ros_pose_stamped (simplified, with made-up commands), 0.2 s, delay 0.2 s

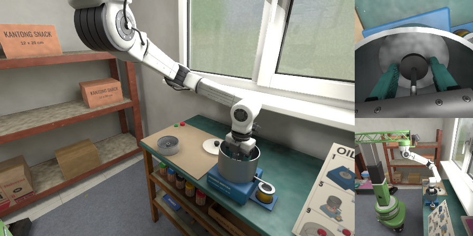R 631 -261 106, 1 0 -100, -9 -100 0, 60. Base. Camera 91 -445 562, 66 61 -43, 67 -74 -2
pose: {position: {x: 0.6306, y: -0.2607, z: 0.1057}, orientation: {x: 0.999, y: -0.045, z: 0.004, w: 0.001}}
gripper: {position: 0.0600}
base: {forward: 0.0000, left: 0.0000, turn_left: 0.000}

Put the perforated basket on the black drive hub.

pose: {position: {x: 0.6302, y: -0.2609, z: 0.1741}, orientation: {x: 0.999, y: -0.045, z: 0.005, w: 0.001}}
